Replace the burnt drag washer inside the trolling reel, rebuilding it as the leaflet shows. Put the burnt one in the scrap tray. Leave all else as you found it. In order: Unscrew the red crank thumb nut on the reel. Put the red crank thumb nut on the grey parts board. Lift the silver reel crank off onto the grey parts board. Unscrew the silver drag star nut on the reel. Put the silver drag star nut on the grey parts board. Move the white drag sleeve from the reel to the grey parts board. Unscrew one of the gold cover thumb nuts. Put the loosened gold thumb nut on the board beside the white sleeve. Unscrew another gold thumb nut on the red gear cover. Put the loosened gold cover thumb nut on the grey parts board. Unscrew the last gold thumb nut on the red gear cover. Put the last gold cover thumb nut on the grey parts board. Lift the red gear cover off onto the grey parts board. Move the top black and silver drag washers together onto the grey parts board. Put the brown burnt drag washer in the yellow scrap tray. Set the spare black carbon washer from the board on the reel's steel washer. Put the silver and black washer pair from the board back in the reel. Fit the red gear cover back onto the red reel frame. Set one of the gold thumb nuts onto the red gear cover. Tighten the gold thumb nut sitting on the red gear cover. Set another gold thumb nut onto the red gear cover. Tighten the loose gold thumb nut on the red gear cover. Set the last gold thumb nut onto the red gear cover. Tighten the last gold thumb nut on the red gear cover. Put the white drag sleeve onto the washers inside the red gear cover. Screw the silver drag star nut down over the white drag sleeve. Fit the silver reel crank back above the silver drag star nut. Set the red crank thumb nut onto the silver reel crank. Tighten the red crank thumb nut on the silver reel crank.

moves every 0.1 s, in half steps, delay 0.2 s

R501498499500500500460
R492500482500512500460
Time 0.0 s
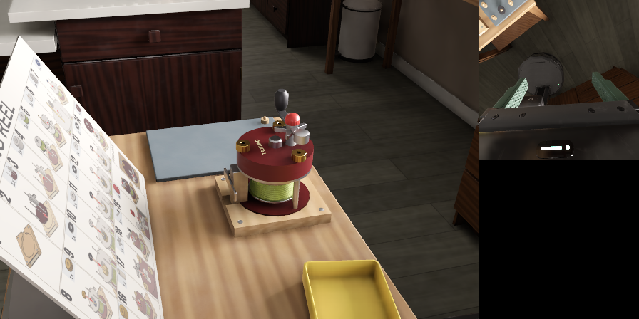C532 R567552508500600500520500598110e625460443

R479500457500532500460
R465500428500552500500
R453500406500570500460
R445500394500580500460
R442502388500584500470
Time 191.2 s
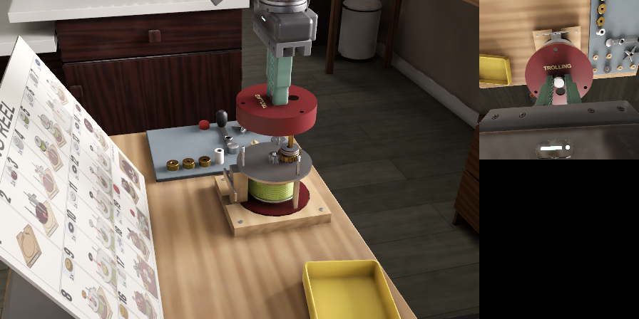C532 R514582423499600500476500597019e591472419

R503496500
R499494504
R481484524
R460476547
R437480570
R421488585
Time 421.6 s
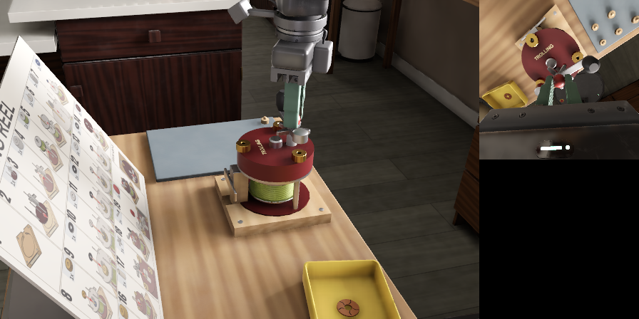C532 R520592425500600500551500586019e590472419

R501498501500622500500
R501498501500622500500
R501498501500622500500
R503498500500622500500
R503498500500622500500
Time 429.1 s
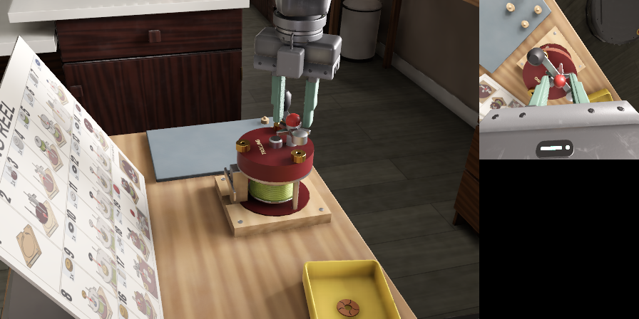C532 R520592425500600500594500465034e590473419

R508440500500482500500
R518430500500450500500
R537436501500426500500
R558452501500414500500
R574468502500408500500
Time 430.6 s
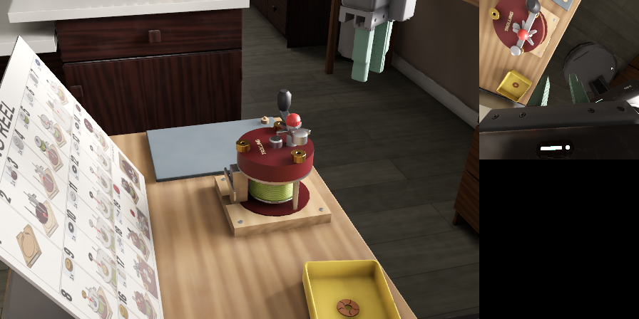C532 R545573425500600500566500575034e620460422

hold
hold
hold
hold
hold
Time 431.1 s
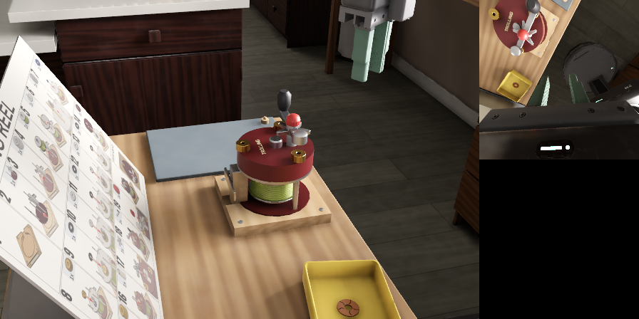C532 R545573425500600500566500575034e620460422

hold
hold
hold
hold
hold
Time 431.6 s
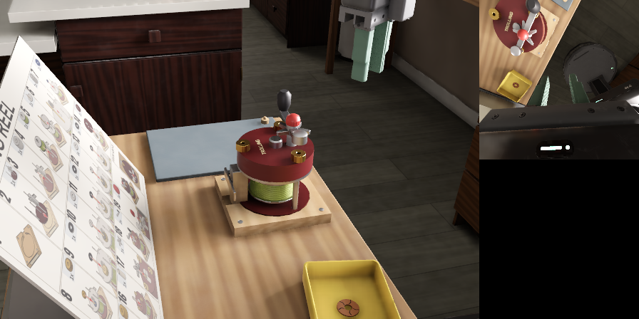C532 R545573425500600500566500575034e620460422

done
